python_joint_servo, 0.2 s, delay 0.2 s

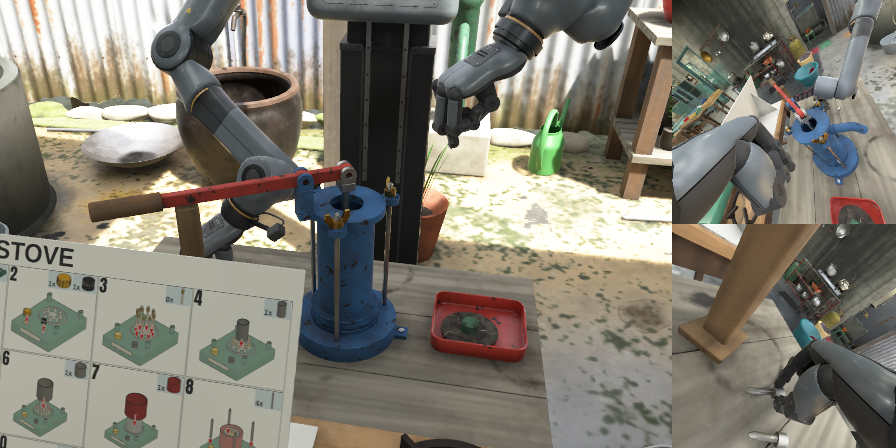R joints 26 36 -66 86 10 -91 121, 499 -237 41, -8 -7 -99, 48 -87 2, 1, tips 14 34 123, 24 58 125, 6 44 69, -13 40 61. L joints 121 77 -146 113 -17 19 106, 507 153 348, 2 0 -100, -47 88 -1, 0, tips 23 -43 81, 24 -48 124, 6 -44 75, -13 -40 67. Torso joints 673. Base. Camera 1312 126 685, -85 -15 -51, -17 98 0
right.servo_j([0.445, 0.627, -1.154, 1.501, 0.171, -1.592, 2.109])
right.gripper.move(0.001)
right.move_thumb(0.014, 0.034, 0.123)
right.move_index(0.024, 0.058, 0.125)
right.move_middle(0.006, 0.044, 0.069)
right.move_ring(-0.013, 0.040, 0.061)
left.servo_j([2.104, 1.337, -2.552, 1.980, -0.293, 0.336, 1.849])
left.gripper.move(0.000)
left.move_thumb(0.023, -0.043, 0.081)
left.move_index(0.024, -0.048, 0.124)
left.move_middle(0.006, -0.044, 0.075)
left.move_ring(-0.013, -0.040, 0.067)
torso.move(0.673)
base.move(0.000, 0.000, 0.000)

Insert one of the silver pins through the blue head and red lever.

right.servo_j([0.416, 0.731, -0.960, 1.803, 0.326, -1.814, 2.081])
right.gripper.move(0.000)
right.move_thumb(0.020, 0.053, 0.117)
right.move_index(0.023, 0.040, 0.117)
right.move_middle(0.006, 0.044, 0.065)
right.move_ring(-0.013, 0.041, 0.058)
left.servo_j([2.102, 1.338, -2.552, 1.980, -0.293, 0.335, 1.847])
left.move_thumb(0.023, -0.044, 0.081)
left.move_index(0.023, -0.047, 0.124)
left.move_middle(0.006, -0.044, 0.076)
left.move_ring(-0.013, -0.041, 0.067)
